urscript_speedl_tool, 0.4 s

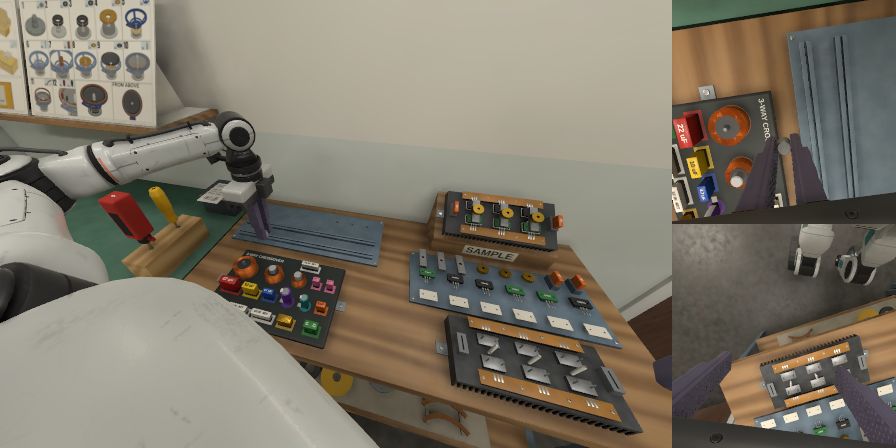R 364 237 25, 0 100 0, -75 0 66, 128. L -191 396 442, 0 100 2, 25 -1 97, 17. Base. Head 41 40. Camera 472, 0 64 77, 100 0 0

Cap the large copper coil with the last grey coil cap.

speedl(in_tool([0.000, 0.000, 0.000, 0.00, 0.00, 0.00]), a=5) # right
rq_move(0) # right
speedl(in_tool([0.052, -0.171, 0.010, 0.00, 0.00, 0.00]), a=5) # left
rq_move(254) # left
set_base([0.000, 0.000, 0.000])
set_head([0.00, 0.00])
